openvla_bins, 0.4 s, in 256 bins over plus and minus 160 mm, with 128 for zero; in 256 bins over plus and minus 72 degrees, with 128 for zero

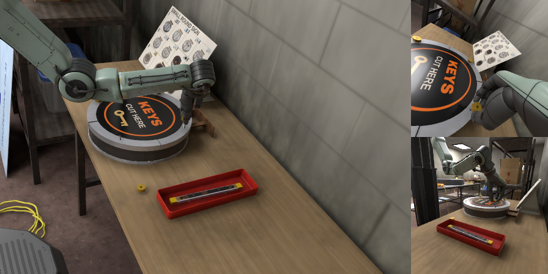R -66 -71 1389, -16 80 58, -1 -59 81, 18, tips 19 36 149, 31 74 150, 8 72 150, -13 52 68. Base. Camera 908, 16 -79 -59

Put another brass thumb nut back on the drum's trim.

126 137 140 128 127 127 8 128 128 128 128 128 128 128 128 128 128 128 128 128 128 128
